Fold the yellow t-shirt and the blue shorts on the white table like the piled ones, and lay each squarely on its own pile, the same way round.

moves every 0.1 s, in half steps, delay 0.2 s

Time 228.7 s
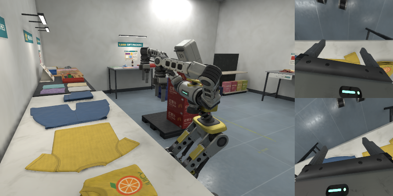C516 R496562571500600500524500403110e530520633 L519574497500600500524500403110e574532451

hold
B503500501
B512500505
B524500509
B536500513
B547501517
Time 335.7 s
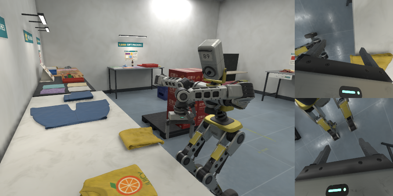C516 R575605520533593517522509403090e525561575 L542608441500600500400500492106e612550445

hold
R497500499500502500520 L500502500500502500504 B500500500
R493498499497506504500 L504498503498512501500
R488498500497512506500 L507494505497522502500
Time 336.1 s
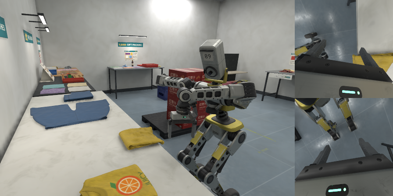C516 R577605521533593517522509403090e528561577 L543608442500600500400500492106e615550447

R483498498496516509500 L508496507497526504500
R482498496496518509500 L508498507497526504500
R485498497496516509500 L508496507497526502500
R483498498496516509500 L507496508497526502500
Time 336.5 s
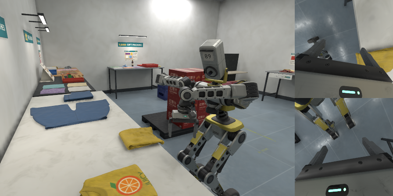C516 R574604521530595511512508401110e528560579 L545608443498600498400498507110e618550446

R483498498494516510500 L508496509497526504500
R485498497494516510500 L508496509497528504500
R485498497496516509500 L507496508497528502500
R482498496496516509500 L507496508497526502500
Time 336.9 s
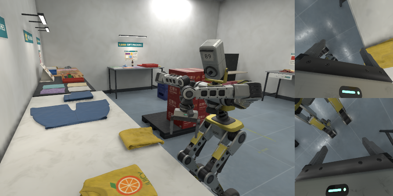C516 R571604520524597504499505400110e527557582 L547607445495600496404496527110e621549445

R482498496496516509500 L505496509497526504500
R483498498496518509500 L505496509497526504500
R483498498496518509500 L505498509497526502500
R482498496496516509500 L505496509497528502500
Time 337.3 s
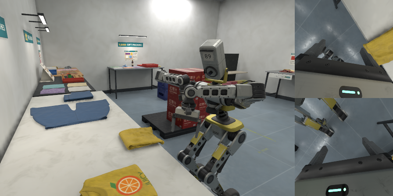C516 R567603520517598499487501401110e527555585 L548606447492600495411495546110e624549443

R484498495496516509500 L504496507497528504500
R484498495496516509500 L504498507497526504500
R482498496496516509500 L503498510497526502500
R482498496496516509500 L503496510497526502500
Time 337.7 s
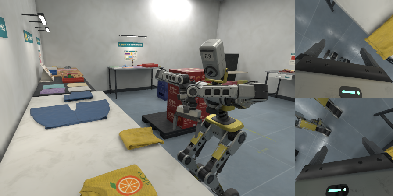C516 R564603519510599494475497403110e527552587 L549605449488599495423494563110e627550442

R485498497496516509500 L502496508497526504500
R485498497495516507500 L501496506497526504500e511496499
R484498495494516510500 L501498506497526502500
R482498496496516509500 L502498508497526502500
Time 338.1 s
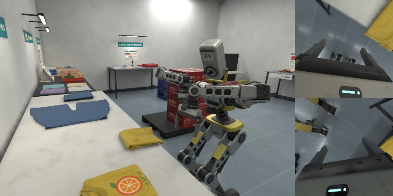C516 R560603518503600491463492407110e528550589 L550605450485599495437494577110e629550442

R484498495494514506500 L500498509497528504500
R484498495490514503500 L499498507497528504500
R482500496489512501500e497496520 L499498507497526502500
R482500496488510500500 L498498505497526502500
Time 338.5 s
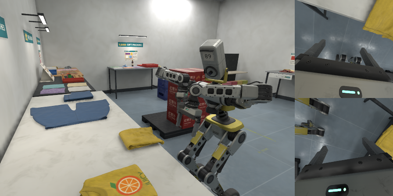C516 R556602517496599486453486413110e528548590 L550604452482598496454495589110e630550441

R483498494486510499500 L497498506496528505500
R484498495485510497500 L497498506494530506500
R482498496486510496500 L497496506492532509500
R481498495486510496500 L495496507490534510500
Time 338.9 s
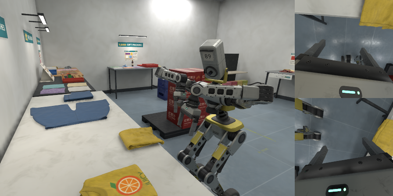C516 R553602516495597477446478419110e527548595 L549604454478598497474497596110e631551440

R484500495487510498500 L498498508490534510500
R482500496487510498500 L497498506490534510500
R484500495485508497500 L495496507491534512500
R481498495485510497500 L494496510491534512500
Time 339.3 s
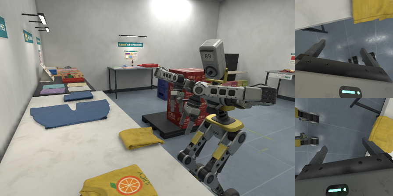C516 R549602515495594468440471425110e526550600 L549603455470595496498503600110e634553439

R483498494487510498500 L496498509490534510500e517502497
R483498494487510498500 L496498509490534510500
R482500496485510497500 L496496509490534510500
R482500496485510497500 L496496509490534510500
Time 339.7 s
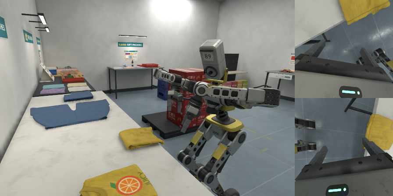C516 R545601514494591459435466432110e525553605 L548602457463593498520511597110e638554438

R483500494487510498500 L494498510490534510500
R483498494487510498500 L494500510491534512500
R483498494486510496500 L494498510491534512500
R483500494485508497500 L494498510490534510500
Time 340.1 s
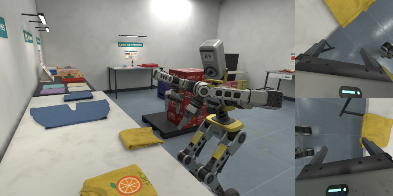C516 R541601513492586450429460442110e524556609 L547602459454589502546522586110e640556437

R484500493486508499500 L494498510490534510500
R484500493487510498500e499504514 L494498510490534510500
R483498491486510496500e500506512 L496498509490534510500
R482498492486510499500e499508514 L495500512491534512500
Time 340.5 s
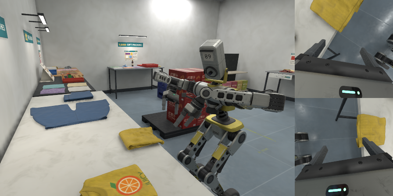C516 R537601512490580441425455452110e523559613 L545601461448585508564533570110e643559436

R483502494488506507500 L493500513491534512500
R484502493489502513500 L495500512488532511500
R483500491489500518500 L494500510487524514500
R483500491490500519500 L492500511489516518500
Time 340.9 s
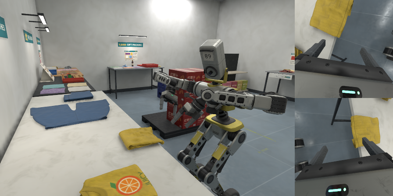C516 R534601510485574435423449461110e523560616 L544601464443581515576543549110e644562435

R486500492490500519500 L492500511488508520500
R483502491490500519500 L492502511488502520500
R483502491490500519500 L491502512489500522500
R485502490490500519500 L488502511489500522500e509502500
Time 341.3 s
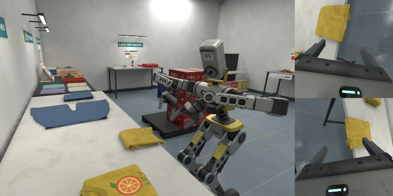C516 R530601508475566429431436465110e523561616 L543601466435574514573557536110e646564435

R486502492488500520500 L490502510489500522500
R484504493490500519500 L488502511488500523500
R483504491490500519500 L488504511488500523500
R485504490490500519500 L486504512489500522500
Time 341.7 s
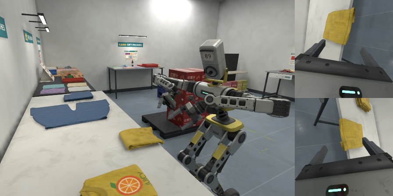C516 R527602506466556424442424470110e522565616 L540602468423563508563572531110e648565435

R485504490490500519500e497518495 L485502511490500524500
R485504490490500519500e497518495 L484502512488500523500
R485502490490500519500e497524495 L484504512488500523500
R485504490490502519500e495530496 L484504512488500523500
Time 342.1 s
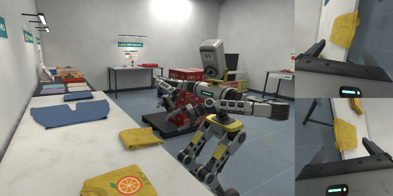C516 R524602504459545421454415476110e521569615 L537602471413550504549583525110e648569434

R485504490491502517500e497538495 L488504511490500519500
R494502490492498511500e500574500 L489504509491500517500e494516497
R495500496495500507500e506606506 L491502508493500516500e494530501
R492500502e507576508 L494498506e496530497
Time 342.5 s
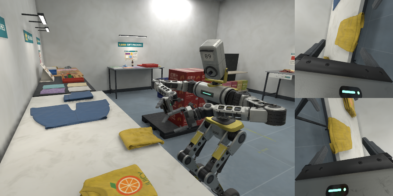C516 R521603502453535419464409482110e521575614 L535603473407538500537591519110e645574434

Re505532504 Le500514500
L499500498498500501500
hold
hold
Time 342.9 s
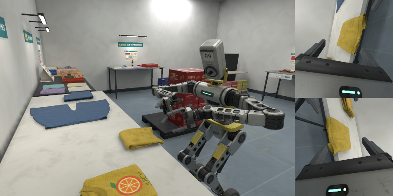C516 R520603502452532418467407483110e522590615 L533603474405531499531594516110e644579434

R500502500 L501502502
R500510500e500508500 L501510502e500508500
R500526500e500522500 L500524500e500524500
R500540500e500536500 L500538500e500538500
R500550500e501548502 L500550500e500554500
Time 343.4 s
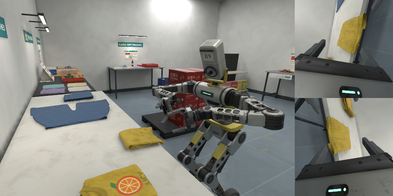C516 R520604502452531418467407484110e522591615 L533604474405531499530594515110e644579434

R500550500e501550502 L500550500e500556500
R500546500e501548502 L499546498e500550500
R500542500e500544500 L500542500e500544500
R500540500e500542500 L500542500e500542500
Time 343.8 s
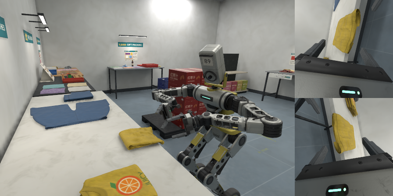C516 R520614502452532418467407484110e522601615 L533614474405531499531594515110e644590434

R500538500e500536500 L500540500e500538500
R500538500e500536500 L500538500e500536500
R500534500e500534500 L500534500e500530500
R500524500e497528499 L500524500e500522500
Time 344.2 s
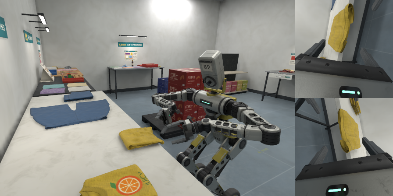C516 R520623502452531418467407484110e522610615 L533623474405531499530594515110e644599434

R500510500
hold
hold
hold
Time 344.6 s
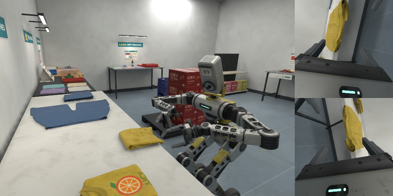C516 R520629502452532418467407484110e522615615 L533629474405531499531594515110e644604434

hold
R478502485500498500495 L475500489500500500495
R454502471 L450500480
R444500465498498501495 L441502476502500499495
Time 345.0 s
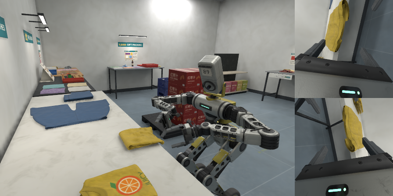C516 R520628502452531418467407484110e522615615 L533628474405531499530594515110e644604434

R450500468 L448500477
R456500472500500500496 L453500478500502500495
R460500474500498500500 L457500481e467490507
R464500477 L463500484
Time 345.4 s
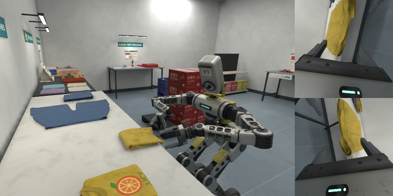C516 R509629495453531417468407484100e521615612 L522629470405531499531594516101e637603434

R469500481 L467500486502500499500
R477500483498498501500 L474502490
R480500488 L479500491
R486502492 L485500494
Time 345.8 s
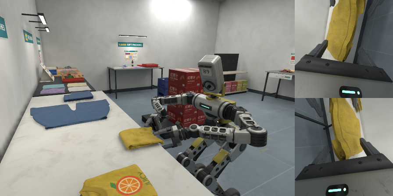C516 R502628490454531417468407483096e521614608 L514629466405532501531594516096e631602435

R493500495e498488497 L492500493
R496496497e498490501 L496496497
R498490501 L500490500
R503486501 L501486502
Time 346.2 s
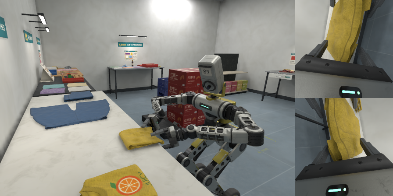C516 R498629488454530416468407484096e521613606 L510629464405532501532594516096e628601436

R504484503 L504484503
R504486503 L505484502
R506488503 L506486503
R508488502500498500500 L506490503
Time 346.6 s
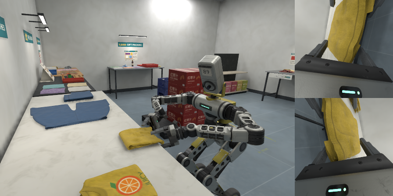C516 R498626488454530416468407484096e521611606 L510626465405532501531594516096e628600436

R506488503 L506490503502500499500
R504486503 L504488503
R501486502 L502486499
R500486500 L500486500
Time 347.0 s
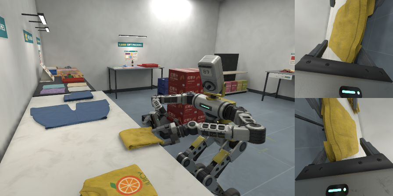C516 R500624489455530416468407484096e520610607 L512624465405532501532593516096e629598436

R500486500 L500486500
R500486500 L500484500e501482502
R500484500 L500484500
R500484500 L500482500
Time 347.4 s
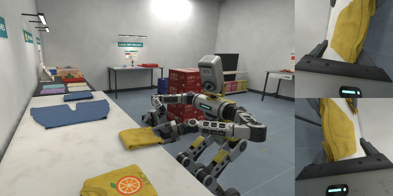C516 R500620489455530416468407484096e520608607 L512620465405532501532593517096e630596436

R500486500 L500486500
R500490500 L500490500
hold
hold
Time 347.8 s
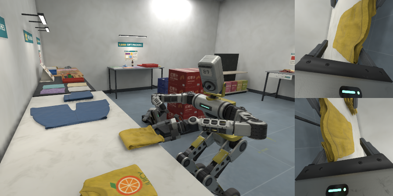C516 R500617489455530416468407484096e520606607 L512617465405532501532593517096e630593436

hold
hold
R500494500500500500494 L500494500500500500494
R500488500 L500488500
R500488500 L500486500500500500494
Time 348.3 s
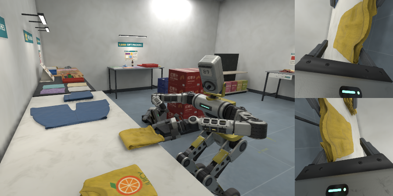C516 R500616489455530416468407484096e520605607 L512616465405532501532593517095e630593436

R499492498500500500494 L499492498
L497496499500500500494
R496498497500500500494 L496498497
R491502496 L494502497500500500494
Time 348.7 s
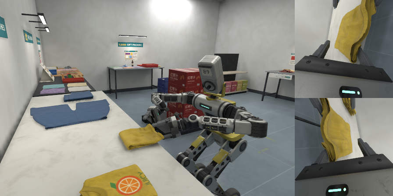C516 R500614489455530416468407484084e520604607 L512614465405532501532593517078e630591437

R490504494500500500494 L490504494
R494504497 L492504498500500500494
R497500499500500500494 L497502499
R500500500 L500500500500500500494
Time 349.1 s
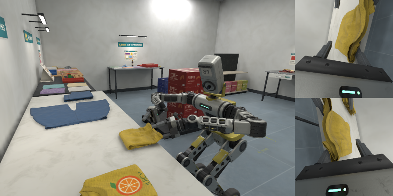C516 R498614488455530416468407484072e520604606 L510614465405532501532593517066e629591437

R500500500500500500494
L500500500500500500494
R500500500500500500494
L500500500500500500494
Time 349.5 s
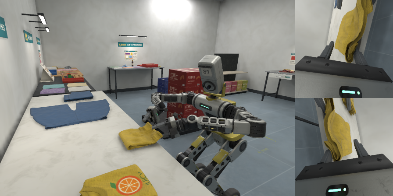C516 R498614488455530416468407484060e520604606 L510614465405532501532593517060e629591437

R500500500500500500494
L500500500500500500494
R500500500500500500494
L500500500500500500494
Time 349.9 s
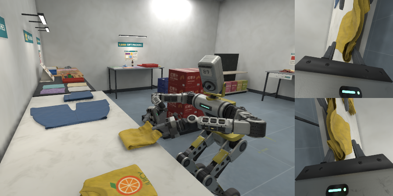C516 R498614488455530416468407484048e520604606 L510614465405532501532593517042e629591437

R500500500500500500494
L500500500500500500494
R500500500500500500494
L500500500500500500494
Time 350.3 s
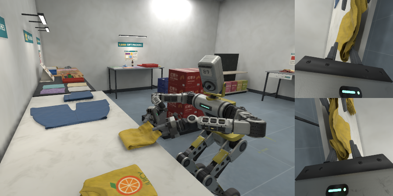C516 R498614488455530416468407484036e520604606 L510614465405532501532593517030e629591437

R500500500500500500494
L499500498500500500494
R500500500500500500494
L500500500500500500494
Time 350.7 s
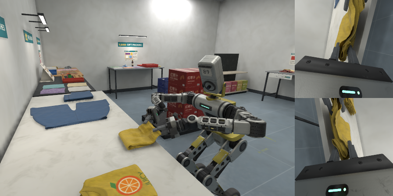C516 R498614488455530416468407484024e520604606 L510614465405532501532593517018e629591437

R500500500500500500494
L500500500500500500496
R500500500500500500496
L500500500500500500497
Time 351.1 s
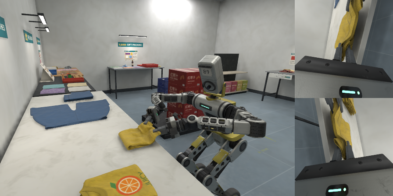C516 R498614488455530416468407484012e520604606 L510614465405532501532593517007e629591437

R500500500500500500497
hold
hold
hold
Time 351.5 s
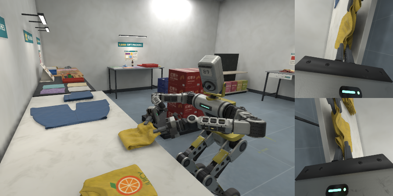C516 R498614488455530416468407484006e520604606 L510614465405532501532593517005e629591437

L500500500500500500504
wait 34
R497494499503500494500e501480497 L499496498502500495500e500498500
R495490498505500488500e502466495 L496490497505500488500e496458509
R494484497507500484500e501462490 L494484497507500484500e489438518
R493484495510500481500 L491482496510500481500e487444519
R490482494513500479500 L492484493512500477500e484452521
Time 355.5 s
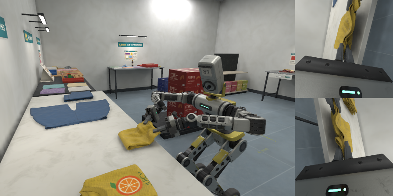C516 R498613488456533416464408482006e520600606 L510614464407536502536592518005e628588438

R488480495512500477500 L490480494511500475500
R491478496513500474500 L490476494511500475500
R490476494513500474500 L490478494513500474500
R492476493513500474500 L491480496513500474500
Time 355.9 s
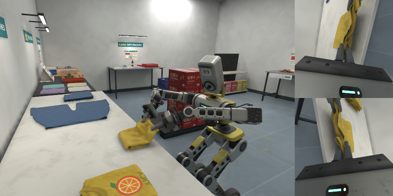C516 R495609487463548420449418474006e521593602 L507609463415552505551582526005e625577442

R491480496513500474500 L489480497513500474500
R491482496511500478500 L489480497512500477500
R493484495510500481500 L492482498512500480500
R493484495509500483500 L494486497509500483500
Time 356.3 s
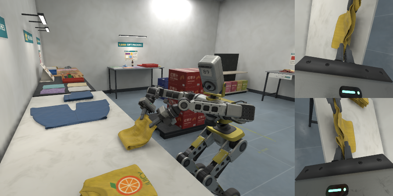C516 R493605486473560425436430467006e522588596 L505605462424565510564570532005e618575446

R495488498508500486500 L494490497507500487500
R497492499 L496494497504500491500
R499498498501500497500
hold
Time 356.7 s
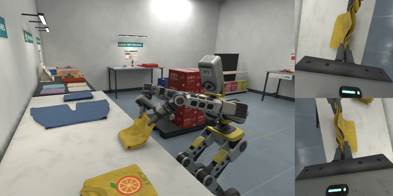C516 R492601485481568429428441463006e524586589 L504601461433573515572559536005e611575450

hold
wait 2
R501498502 L501498502
R501492502e501488502 L501492502e503488501
R500480500e500478500 L500482500e503476501
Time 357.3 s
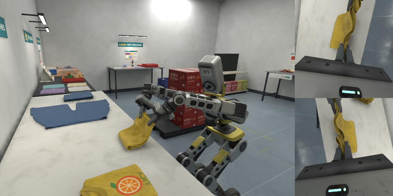C516 R492601485482568429427442463006e525586588 L504601461434574516573557537005e610575450

R500468500e500468500 L500470500e502466499
R500462500e500460500 L500462500e500460500
R500452500e501454497 L500452500e500456500
R500444500e503450496 L500446500e499452503
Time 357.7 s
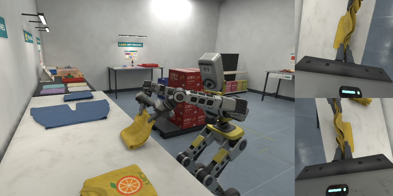C516 R492596485482568429427442463006e525581589 L504596461434574516573557537005e611570450

R500448500e503452496 L500448500e499454503
R500458500e500458500 L500458500e500458500
R500460500e500458500 L500458500e502458499
R500456500e500456500 L500456500e502456499
